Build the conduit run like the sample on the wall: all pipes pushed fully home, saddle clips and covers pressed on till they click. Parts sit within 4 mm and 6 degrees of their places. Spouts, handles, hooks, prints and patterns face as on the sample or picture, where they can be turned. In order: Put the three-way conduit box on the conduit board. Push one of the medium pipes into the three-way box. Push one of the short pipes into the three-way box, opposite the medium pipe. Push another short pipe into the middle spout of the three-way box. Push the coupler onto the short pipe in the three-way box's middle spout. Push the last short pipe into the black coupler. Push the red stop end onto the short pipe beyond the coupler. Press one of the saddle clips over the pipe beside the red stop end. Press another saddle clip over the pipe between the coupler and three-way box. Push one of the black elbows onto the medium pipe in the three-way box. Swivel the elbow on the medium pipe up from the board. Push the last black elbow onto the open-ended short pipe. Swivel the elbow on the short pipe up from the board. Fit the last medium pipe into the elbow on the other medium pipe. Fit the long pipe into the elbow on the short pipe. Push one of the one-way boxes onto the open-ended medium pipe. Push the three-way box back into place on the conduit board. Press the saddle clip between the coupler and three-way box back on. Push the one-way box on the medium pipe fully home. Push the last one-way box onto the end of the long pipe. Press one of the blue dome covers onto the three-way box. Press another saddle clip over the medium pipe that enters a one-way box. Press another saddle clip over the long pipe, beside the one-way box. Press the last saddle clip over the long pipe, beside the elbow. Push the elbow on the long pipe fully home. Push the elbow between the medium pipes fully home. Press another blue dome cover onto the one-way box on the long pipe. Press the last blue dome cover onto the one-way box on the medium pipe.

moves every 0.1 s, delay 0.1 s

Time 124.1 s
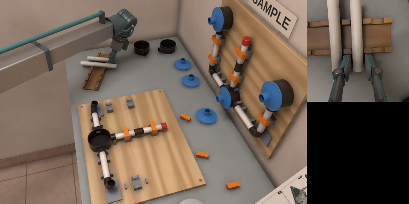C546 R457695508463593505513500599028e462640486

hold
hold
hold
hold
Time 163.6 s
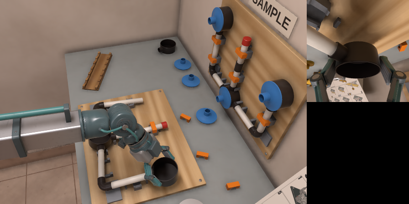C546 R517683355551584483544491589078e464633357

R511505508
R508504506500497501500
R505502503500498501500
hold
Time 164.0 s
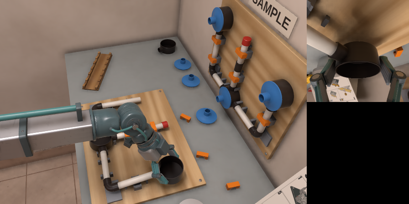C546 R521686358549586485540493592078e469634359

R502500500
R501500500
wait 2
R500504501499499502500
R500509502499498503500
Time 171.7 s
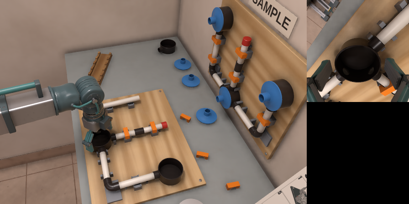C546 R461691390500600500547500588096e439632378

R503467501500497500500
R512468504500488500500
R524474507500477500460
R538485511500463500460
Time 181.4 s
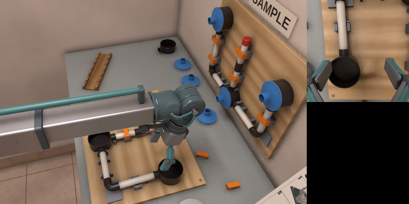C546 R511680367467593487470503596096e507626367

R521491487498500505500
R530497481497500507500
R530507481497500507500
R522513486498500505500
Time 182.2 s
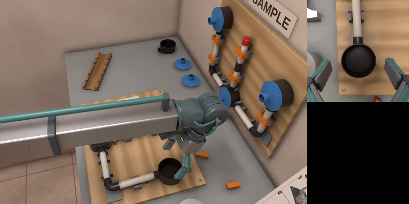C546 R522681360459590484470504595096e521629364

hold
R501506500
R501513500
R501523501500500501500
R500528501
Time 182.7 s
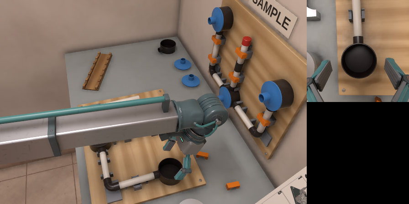C546 R522683360459590484470504595096e521630363

R500527501
R500521500
R500512500
R500506500
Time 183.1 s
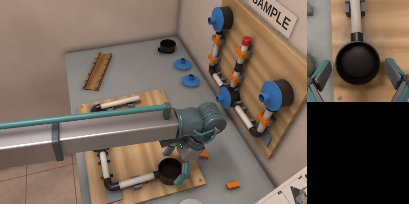C546 R522691361458589483470504595096e522638364

hold
R500501500500500500472
hold
hold
hold
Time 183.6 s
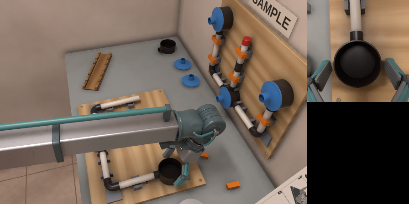C546 R522693361458589484470504595096e522639364

hold
hold
hold
hold
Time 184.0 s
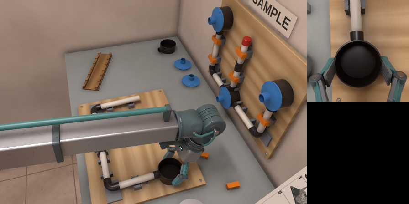C546 R522693361458589484470504595079e522639364

hold
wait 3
R500496500503499497500
R500492501506498494500
R500490501506498493500
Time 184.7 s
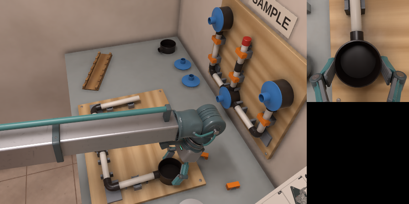C546 R522693361459590484470503595079e522639364

R499488500505499493500
R498480499504500489500
R496469498505500483500
R490455497507500475500
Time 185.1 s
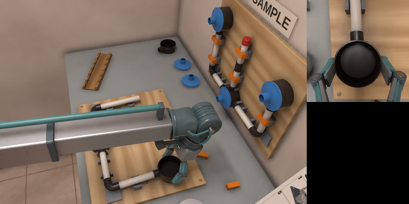C546 R522689361466594489469500595079e517634361

R484445495509500469500
R476440492510501465500
R470439490511501464500
R463443488511501463500
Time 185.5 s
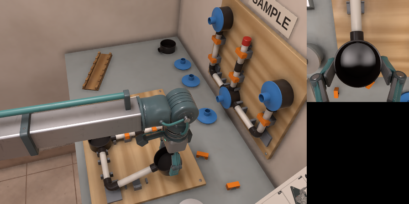C546 R518673359496600498469501595079e496617354

R458447487511500463500
R453452486511500463500
R448458484511500463500
R444464483511500463500
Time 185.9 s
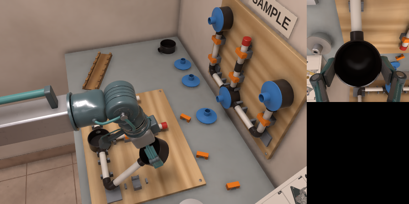C546 R506656355536593511470500595079e461605343

R442471482511500463500
R444479483510501465500
R448486484509500469500
R458492488507500476500
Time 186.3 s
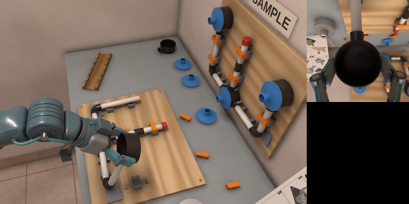C546 R488646349570568521470500596079e424609332

R469497491506500482500
R482502494
R491505497502500495500
R497505499
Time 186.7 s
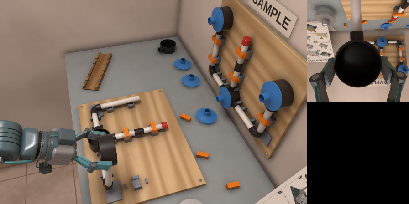C546 R476644346584548526471500596079e404617326

hold
hold
hold
R500506501
R500507501
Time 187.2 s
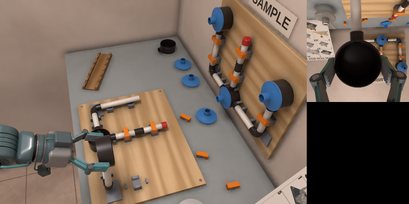C546 R475644345585546526471500596079e403618326

hold
hold
hold
R501506501
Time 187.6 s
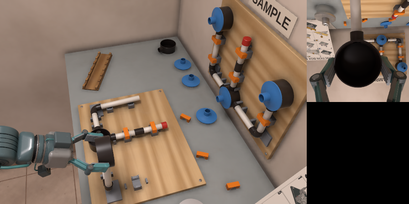C546 R475645345585546526471500596079e403619326

R501508501
R500510501499500502500
R500512501
R500513501
R500512501
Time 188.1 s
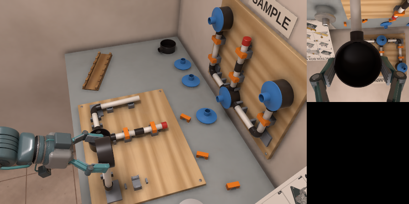C546 R475646345585546526471500596079e402620326

R501510501
hold
hold
R501504501
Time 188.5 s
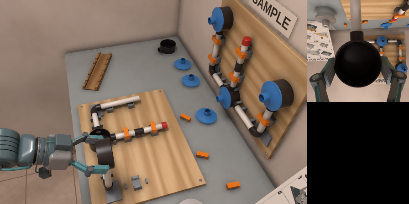C546 R475647345585546526471500596079e402621326

R503501500500500503500
R513500503499500509500
R525500506496500516500
R542504513492500526500
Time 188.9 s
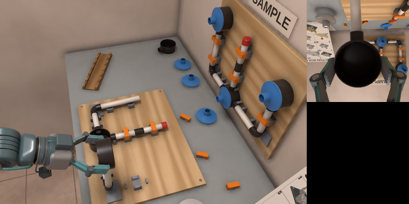C546 R476647345584548526471500596079e403620326

R554511518489500533500
R562521522487499539500
R564530522486499543500
R562541520486499545500
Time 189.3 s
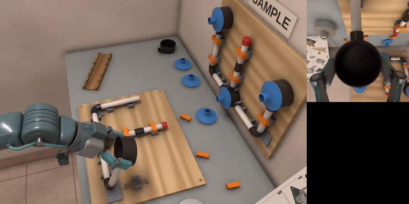C546 R491650351564574519470501595079e430610334

R558549518486500546500
R550558515487500546500
R542563513487500546500
R532565508488501544500
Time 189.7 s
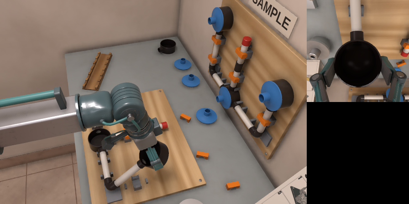C546 R510665357520598505469502595079e474610348

R524562504489502540500
R515552500491502532500
R509541499493502524500
R504528498496501516500
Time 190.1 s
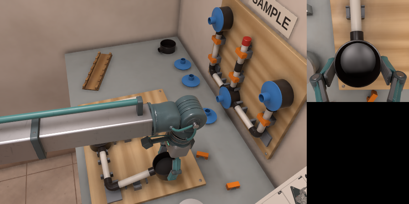C546 R519685359475596492470500595079e509629358

R501519499497501511500
R500511499
hold
hold
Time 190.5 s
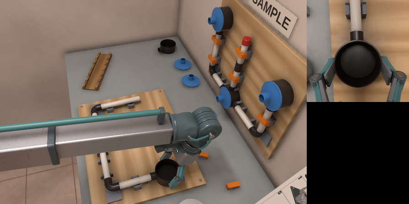C546 R520692359460591488471500596079e519638360

hold
R500500500500500500513
hold
hold
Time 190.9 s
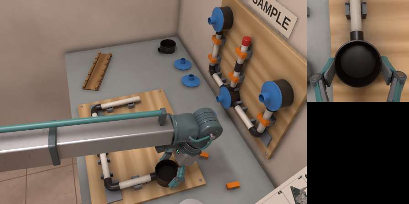C546 R520693359459590487471500596080e519639360

hold
R500499500
R500492500
R500484501
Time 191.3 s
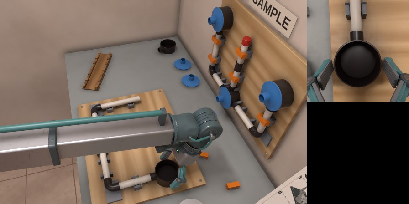C546 R520693359459590487471500596092e519639360

R499476506500500499500
R496473515501500498500
R491476534502500495500
R485483553502500492500
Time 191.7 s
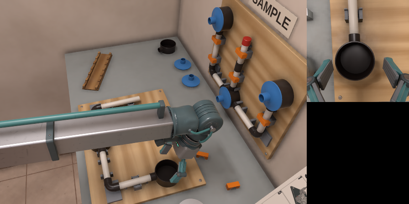C546 R519685361460591488471500596092e518633361

R480490570503500490500
R478494579503500488504
R477497583504500488500
R477499584504500488500
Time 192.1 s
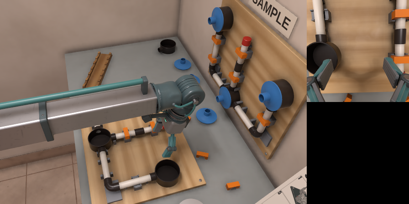C546 R513682383470595491471500596094e508627377

R476500584504500488500
R476501584504500487500
R476501584504500487500
R477500585504500487500
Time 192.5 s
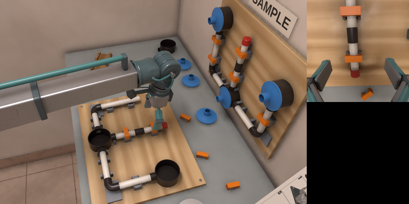C546 R505682409484599495471500596096e494625398

R477500585504500488500
R477500585504500488500
R476500584504500488500
R476500584504500487500
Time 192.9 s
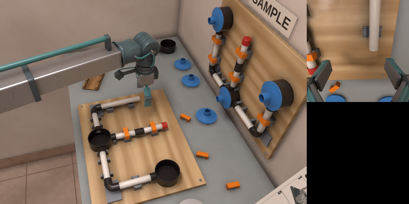C546 R497682436497600499471500596096e479624420

R476500584504500487500
R477500584504500487500
R477500584504500488500
R477500584504500488500
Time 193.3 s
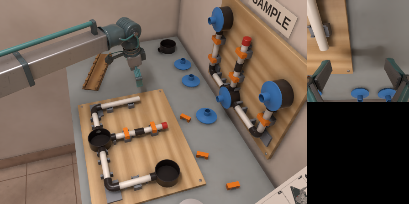C546 R489682463511599503471500596096e465625442

R476500585504500488500
R476500584504500487500
R476500585504500487500
R477500583504500487500
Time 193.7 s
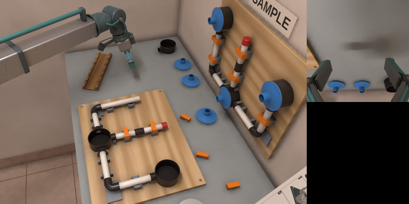C546 R481682490525597507471500596096e452626465

R478502581504500488500
R479505574503500489500
R484508558503500492500
R488509540502500494500
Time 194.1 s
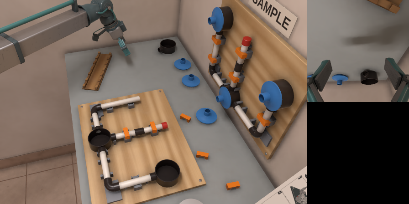C546 R473683515537592511471500596096e439629487

R494507521
hold
hold
R500501500
